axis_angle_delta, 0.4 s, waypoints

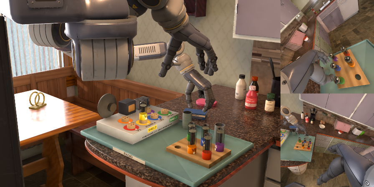R 324 -124 413, 2 26 -96, 100 -4 2, 96, tips 15 -12 123, 21 106 124, 4 106 125, -13 107 122, -28 104 102. L 599 177 178, 0 1 -100, -53 85 1, 42, tips 15 -18 124, 24 -75 125, 6 -75 125, -10 -40 66, -22 -39 59. Base. Camera -134 -797 603, 43 85 -30, 89 -45 0

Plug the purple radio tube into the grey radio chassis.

right position: 0.0 0.0 0.0; thumb: 0.0 0.0 0.0
left position: 3.7 -7.0 -2.3; rotation: 0.00 -0.02 1.00 10.5; gripper: 4.2; thumb: 0.0 0.0 0.0; index: 0.0 0.1 0.0; middle: 0.0 0.0 0.0; ring: 0.0 0.0 0.0; little: 0.1 0.0 0.0
base: 0.0 0.0 0.0
